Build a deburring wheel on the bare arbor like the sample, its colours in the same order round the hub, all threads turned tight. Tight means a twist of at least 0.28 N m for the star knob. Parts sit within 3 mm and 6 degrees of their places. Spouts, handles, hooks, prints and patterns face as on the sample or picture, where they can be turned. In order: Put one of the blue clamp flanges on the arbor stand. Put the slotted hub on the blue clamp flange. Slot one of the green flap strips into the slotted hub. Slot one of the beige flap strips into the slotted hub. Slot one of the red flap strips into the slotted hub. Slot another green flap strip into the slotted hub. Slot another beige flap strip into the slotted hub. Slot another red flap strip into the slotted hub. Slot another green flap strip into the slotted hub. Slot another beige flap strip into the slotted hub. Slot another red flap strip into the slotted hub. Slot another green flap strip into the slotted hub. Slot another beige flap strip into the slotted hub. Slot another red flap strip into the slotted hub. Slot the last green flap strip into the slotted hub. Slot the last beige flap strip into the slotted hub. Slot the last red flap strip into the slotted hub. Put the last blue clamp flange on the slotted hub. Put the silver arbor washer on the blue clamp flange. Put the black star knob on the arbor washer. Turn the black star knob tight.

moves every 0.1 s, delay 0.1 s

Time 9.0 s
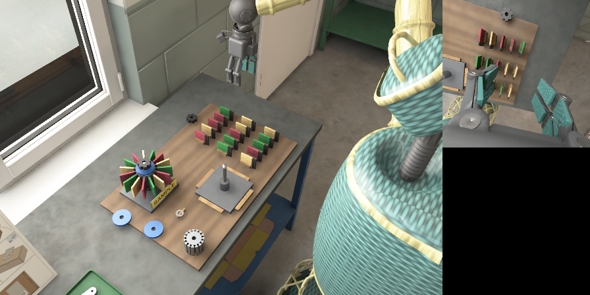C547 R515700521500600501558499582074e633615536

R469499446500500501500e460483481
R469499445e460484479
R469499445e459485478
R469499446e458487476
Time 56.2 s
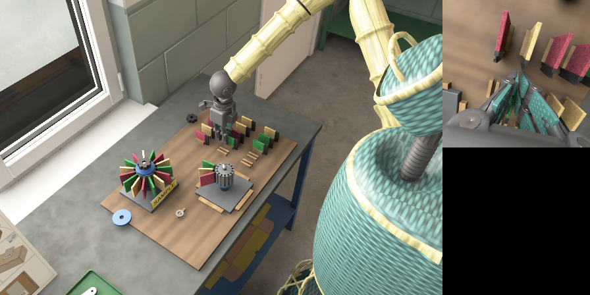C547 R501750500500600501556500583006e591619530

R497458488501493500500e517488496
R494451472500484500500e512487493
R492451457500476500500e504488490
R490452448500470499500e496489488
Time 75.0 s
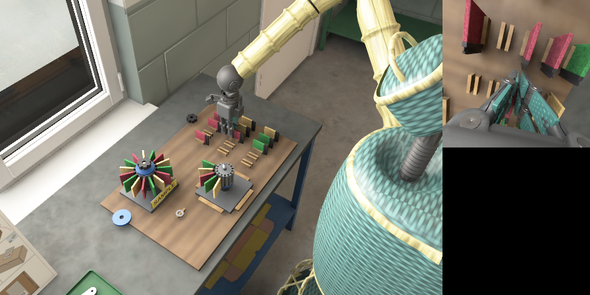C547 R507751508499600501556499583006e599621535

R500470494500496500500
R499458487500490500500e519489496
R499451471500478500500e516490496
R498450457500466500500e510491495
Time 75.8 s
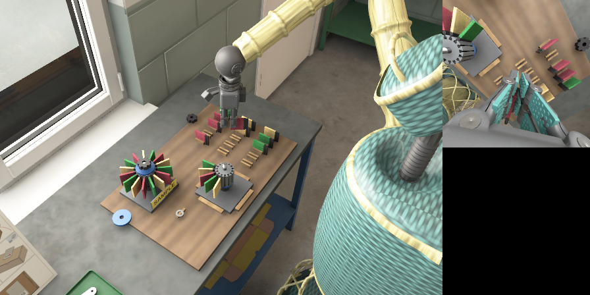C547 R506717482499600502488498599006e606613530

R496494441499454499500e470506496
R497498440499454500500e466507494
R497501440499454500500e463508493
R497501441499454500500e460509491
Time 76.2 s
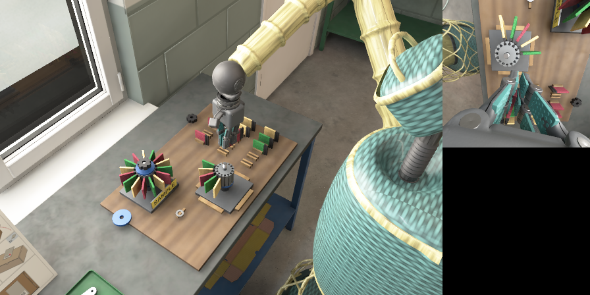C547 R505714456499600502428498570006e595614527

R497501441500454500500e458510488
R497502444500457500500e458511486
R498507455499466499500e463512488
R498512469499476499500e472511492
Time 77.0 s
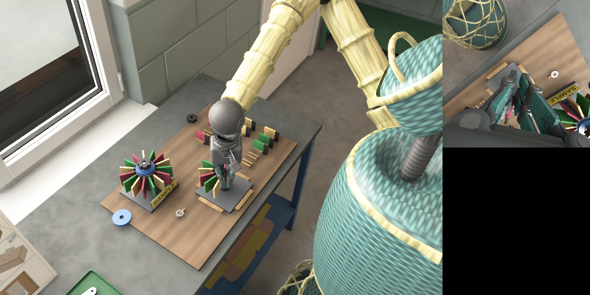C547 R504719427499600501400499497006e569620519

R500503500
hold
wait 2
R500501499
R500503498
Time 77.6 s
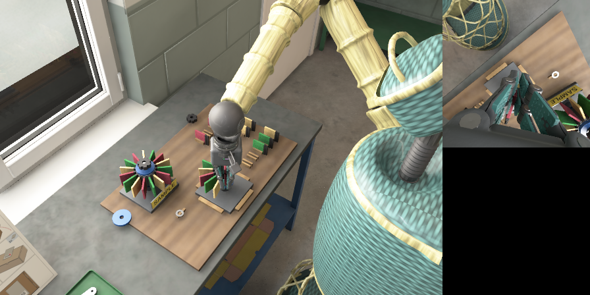C547 R503720427499600501400499497006e569621519

R500504497
R500505496499501500500
R500505497
R500505499
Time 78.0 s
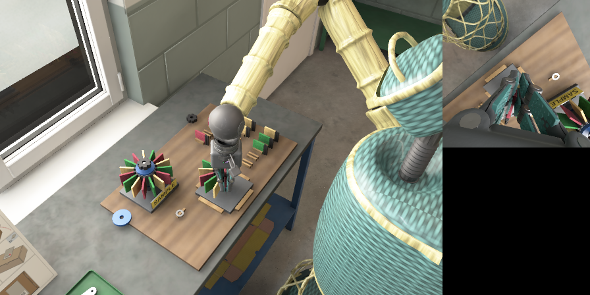C547 R504722425499600500400499498006e567621518

R500505500
R500506500
R500506499
R500504499
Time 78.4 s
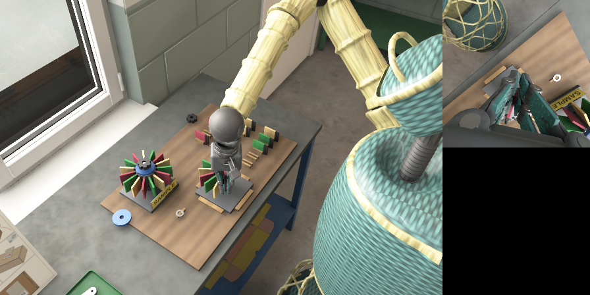C547 R504725425500600500400500498006e566622518

hold
R500499500
hold
hold
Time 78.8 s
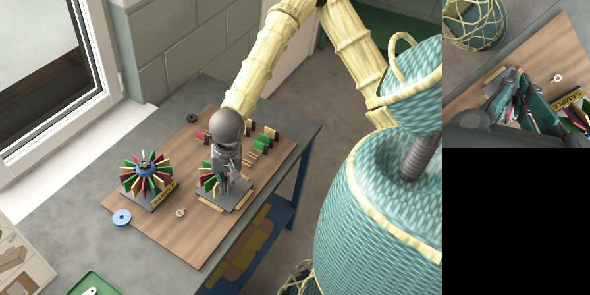C547 R504725425499600500400499498006e566622518

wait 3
R499498499
R499496500
R500495501
R500495503
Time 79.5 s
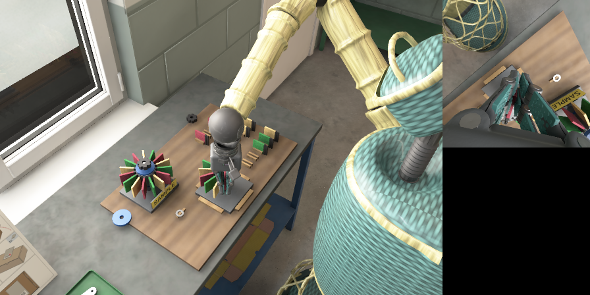C547 R503725425499600500400499498006e566621518

R500497503
R500498502
hold
hold
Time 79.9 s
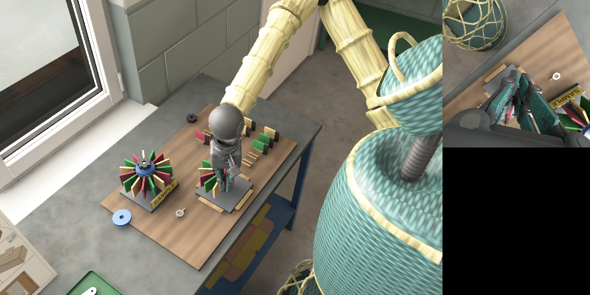C547 R503723426499600500400499498006e568621519

hold
R500501499500500499500
R501503497
R501504496
R501505497
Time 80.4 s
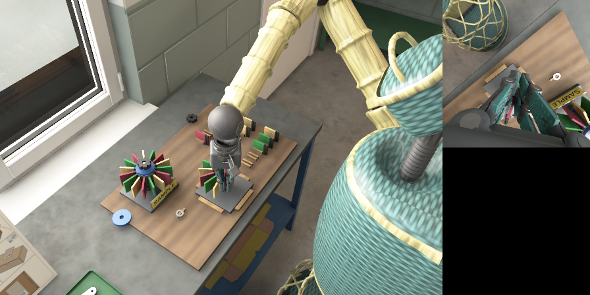C547 R503724426500600500400500498006e567621518

R500505499
R500505500
R500505500
R500506499
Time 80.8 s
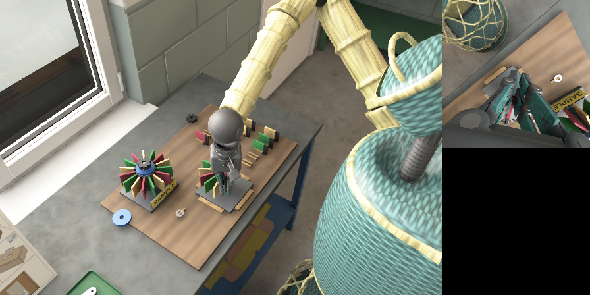C547 R504726425500600500400500498006e566622518

R500505500
hold
R500498500
hold
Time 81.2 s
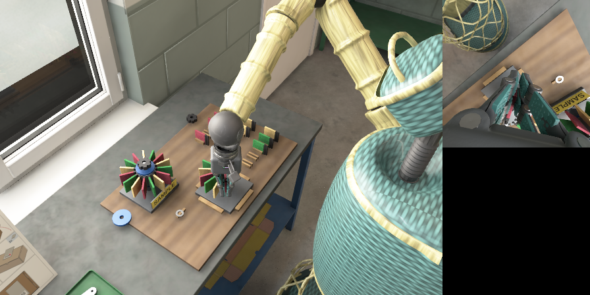C547 R504728425500600500400500498006e565622518

hold
hold
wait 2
R500497499
R500494500
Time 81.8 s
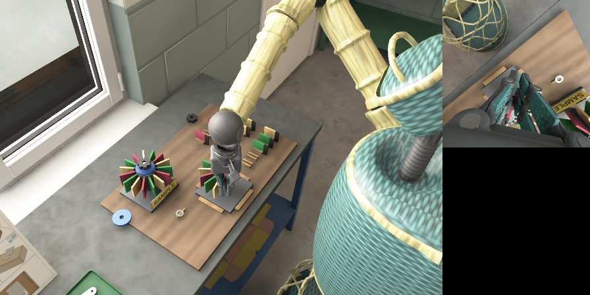C547 R504727425500600500400500498006e565622518

R500494501
R500495503
R499497503
R500498502
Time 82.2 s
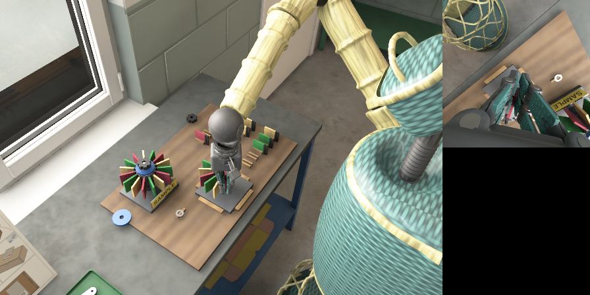C547 R504725426500600500400500498006e567621518

hold
hold
hold
R500499499
R500497497
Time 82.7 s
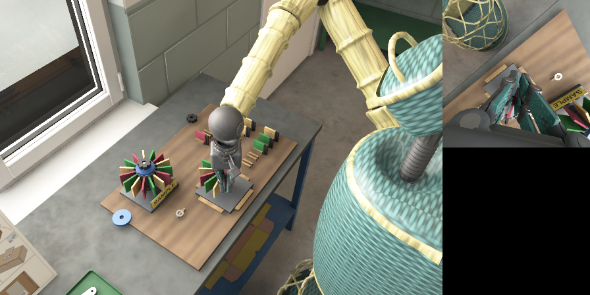C547 R504724427500600500400500498006e567621518

R500497496
R501500498
R501504499
R500506500
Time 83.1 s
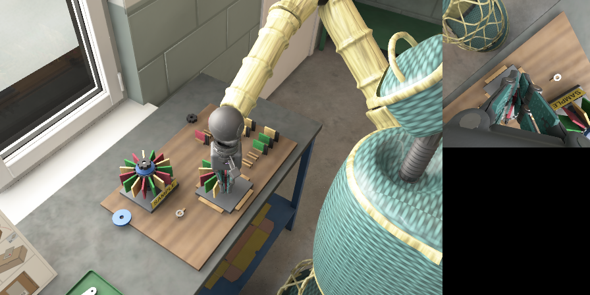C547 R504724426500600500400500498006e567620518

R499506500
R500500500
hold
hold
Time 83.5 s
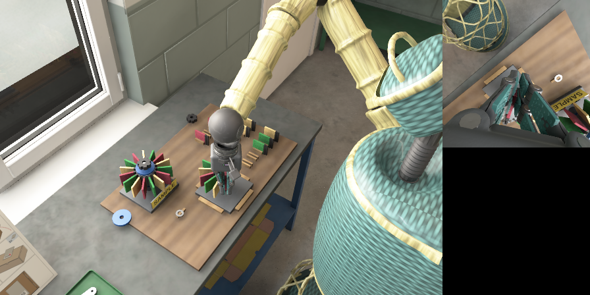C547 R504725426500600500400500498006e566621517

hold
hold
hold
R499497499500500501500
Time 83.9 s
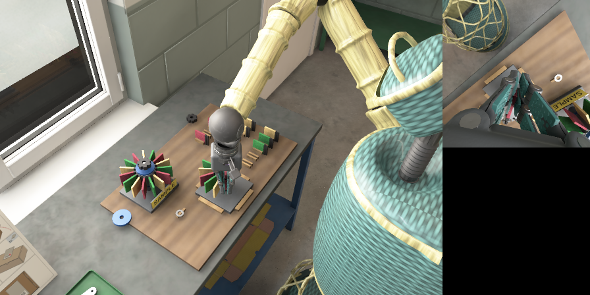C547 R504725426500600500400500498006e567621518

R499495500
R500495502
R500496503
R500497502
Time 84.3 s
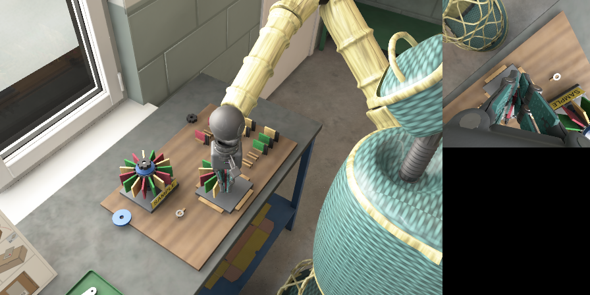C547 R504723426499600500400499498006e568620518

R500498501
hold
hold
hold
R499501498
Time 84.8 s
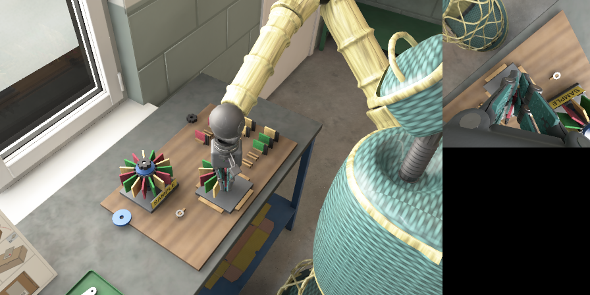C547 R504723427499600500400499498006e569620518

R499503497499501499500
R499504497
R500505498
R500506499
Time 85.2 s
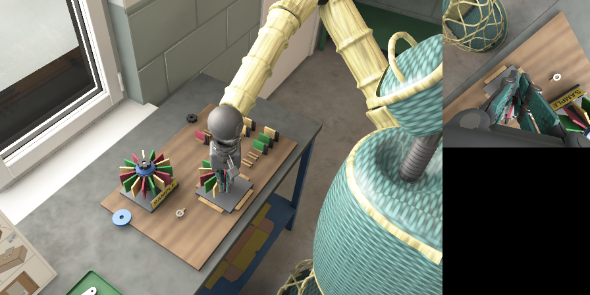C547 R503724426500600499400500499006e567620518

R500506499
R500506500
R501506500
R500504500
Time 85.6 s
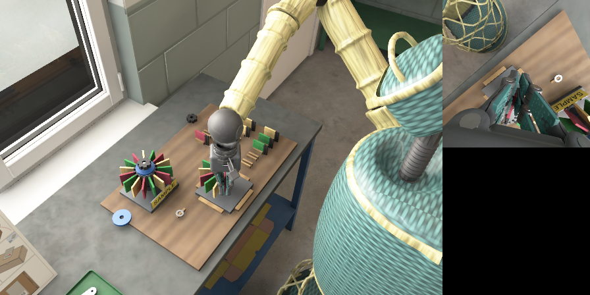C547 R503727426500600499400500499006e566621517

hold
hold
hold
R501504499
R501510499e495505501
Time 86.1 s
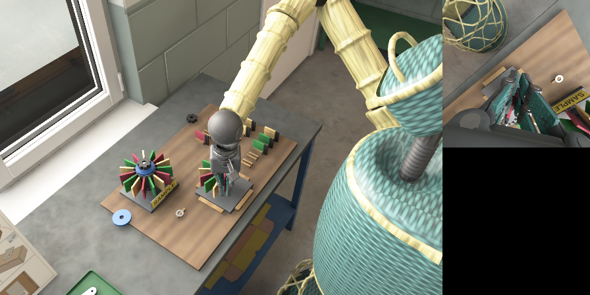C547 R503727426500600499400500499006e566621517

R500516500e492508501
R500518500e491508500
R500516500
R501513500
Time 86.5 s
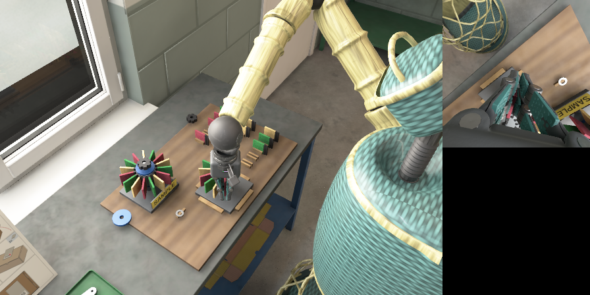C547 R503733426500600499400500499006e563624517

R501508500
R500503500500500500510
R500501500500500500505
hold
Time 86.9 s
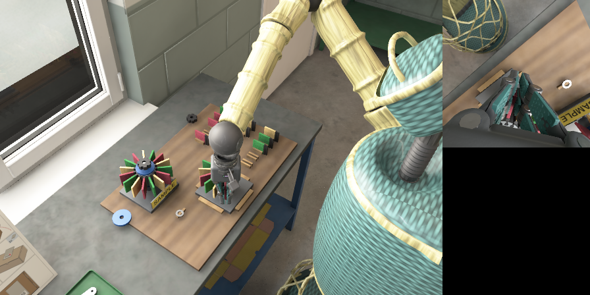C547 R504737426500600499400500499007e561625517

hold
hold
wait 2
R500493500
R500484500
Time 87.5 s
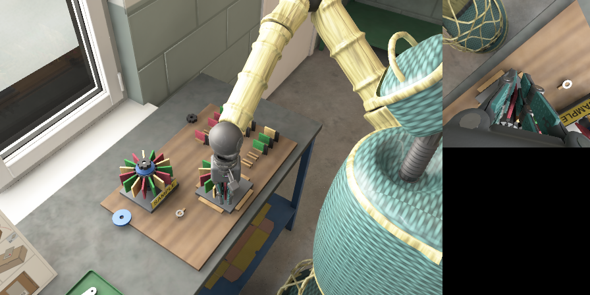C547 R504737426500600499400500499011e561625517

R500470500e514490502
R501460503500503500500e521487504
R505466516500514500500e530484507
R510478529500526500504e537484510
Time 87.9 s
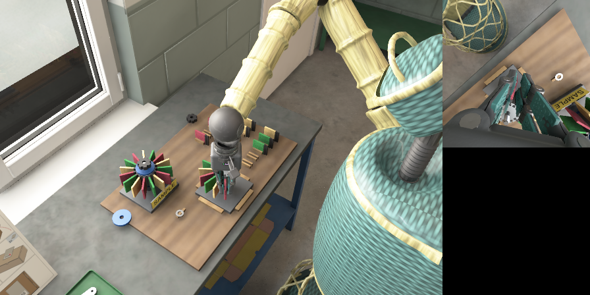C547 R504724427500600499400500503011e567621518

R515490542501538499500e544484513
R518497551501547499500e550485513
R519500555500551499500e553485512
R520502556500552499500e552486509
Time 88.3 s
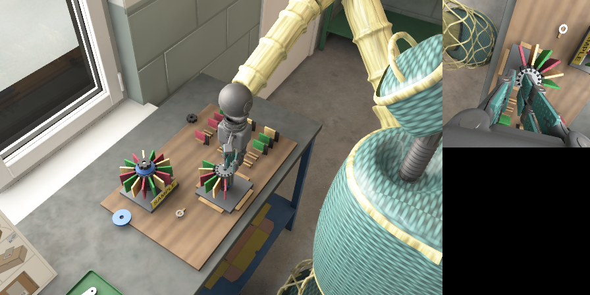C547 R510720446500600500419500559015e586614524

R520509556501551499500e546489506
R519518556501551499500e539492504
R519529556501552499500e530494502
R519537556501552499500e522496501
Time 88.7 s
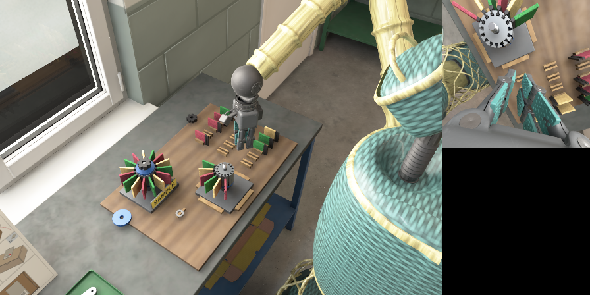C547 R519725470500600499482501598015e606610528

R518538553502548499500e515497500
R517534548502543499500e509497499
R512523533501531499500
R506512518501517500500
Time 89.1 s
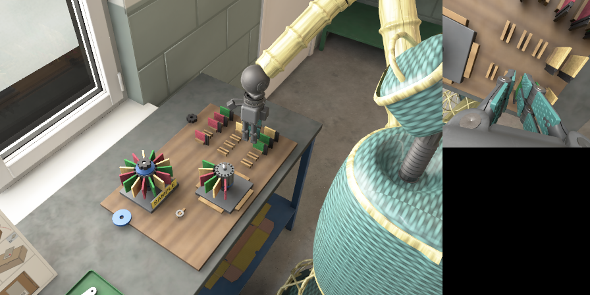C547 R526740492500600499548501588015e614610529

R502505507502507500500
hold
hold
R500503500
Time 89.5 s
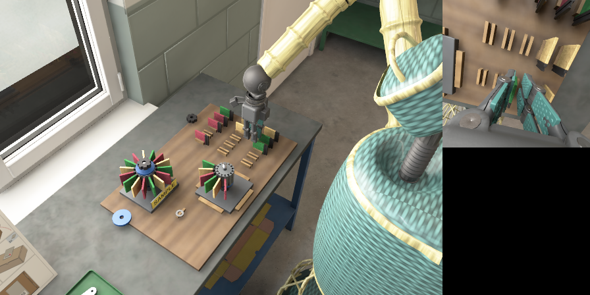C547 R527742495500600500556500583015e614608528

R501508500
R500516500501500500500
R500521500e485504501
R500517499e488505502
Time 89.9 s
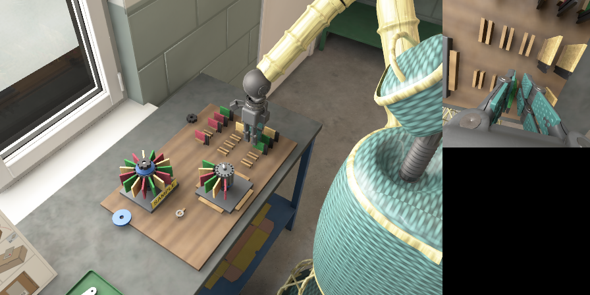C547 R527747495500600501556499583015e611609527

R500510500
R500504500
hold
hold
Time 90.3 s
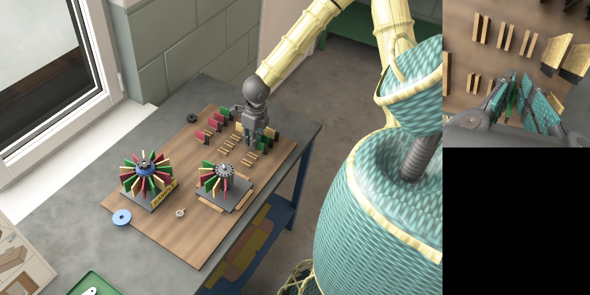C547 R527751495500600501556499583015e607610528

R500500500500500501485
hold
hold
hold
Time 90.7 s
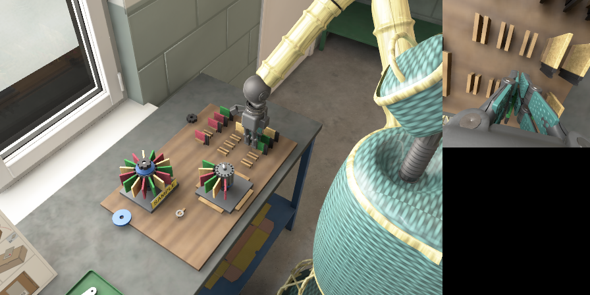C547 R527751495499600501556500583005e608610528

hold
hold
R500492499
R500481499
R499465495500496500500e523494499
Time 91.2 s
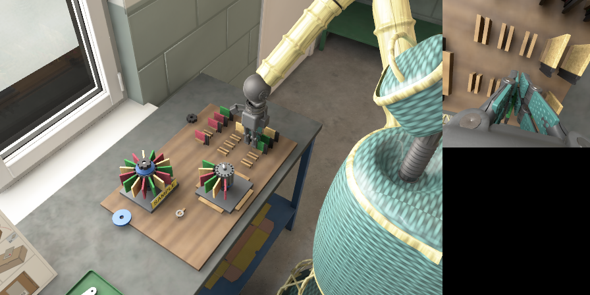C547 R527749495499600501556500583006e609610528

R497453490500488499500e528494500
R494447477500473499500e522497500
R491449463500458499500e511501502
R488460454500448499500e495505504
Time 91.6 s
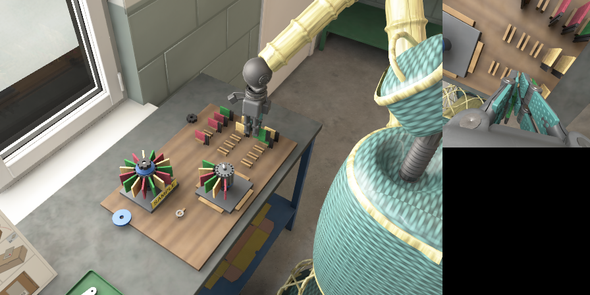C547 R525729488499600501531499595006e619607527

R488474451500444499500e481509506
R488488450499442500500e470512507
R487497450499442500500e462514506
R487501449499442500500e457515503
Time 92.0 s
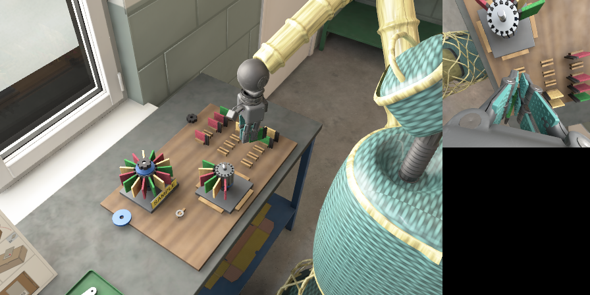C547 R521719467499600502451498587006e613609528

R488501449499443499500e455516501
R488500449499442499500e452516498
R487501450500442500500e451517496
R487501452499445500500e452518494
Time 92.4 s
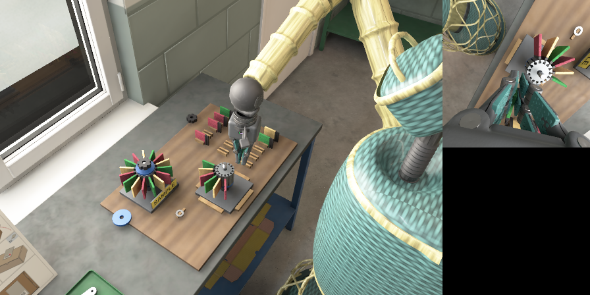C547 R516719446500600502402499522006e594615528

R489501456499450500500e456518493
R493501469499464500500e469514494
R496501482499479500500e482509496
R499502492499491500500e492505499
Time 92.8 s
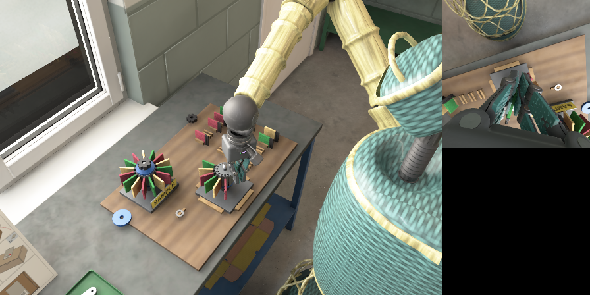C547 R512719430500600501408500460006e576621525

R500504497e496503500
hold
hold
R500500500
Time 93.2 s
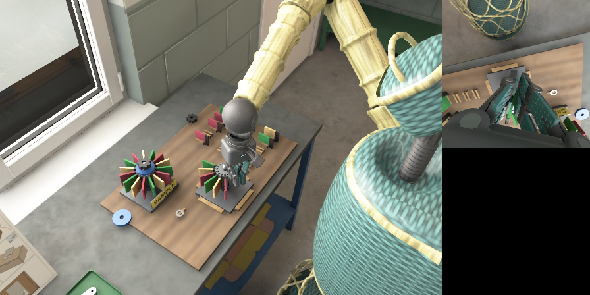C547 R512720429500600501410500456006e574623524

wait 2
R500502499500501500500
R501504497500502500500
R501505496500502499500
R501504497499502499500
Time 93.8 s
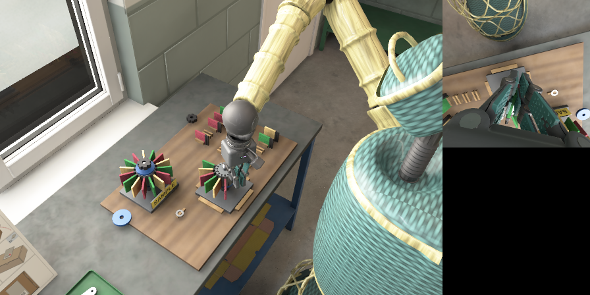C547 R512721428500600501410500457006e573622524

R501505498
R501505499
R500505499
R499506499
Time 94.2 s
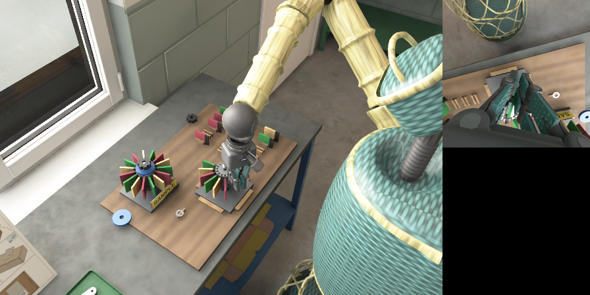C547 R512723428500600500409500459006e572623524

R500506500
R500504500
hold
hold
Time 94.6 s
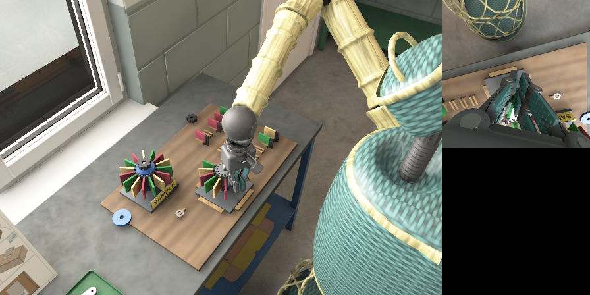C547 R512726428500600500409500459006e571624523

R500505500
R500511500e494505500
R500517499e491507500
R500520499e490508499
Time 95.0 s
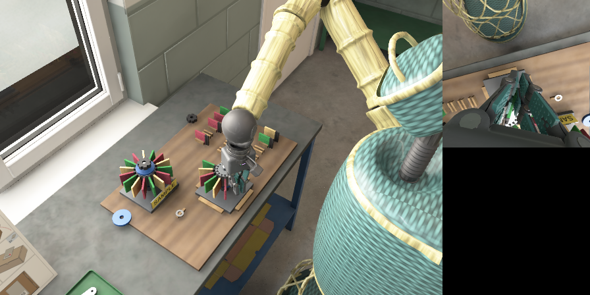C547 R512729428501600500409500459006e570624523

R501518499e491507499
R501514500e494505500
R500508500e496504500
R500504500500500500510e498502500
